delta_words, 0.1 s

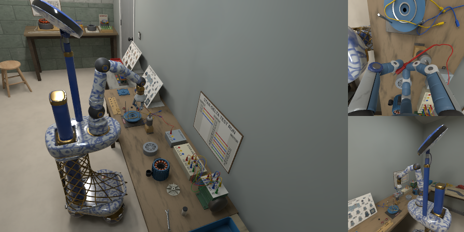R -156 1069 1516, -1 100 5, 100 1 -1, 5, tips 0 -15 144, 4 6 142, -7 5 141. Base. Camera 1302, 7 59 80, 99 -11 0

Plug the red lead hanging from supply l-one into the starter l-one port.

R right 25 up 13 away 36 tipnear 1 cw 10 tipleft 1 open 5t500522487i480485483m519487485 B500500500
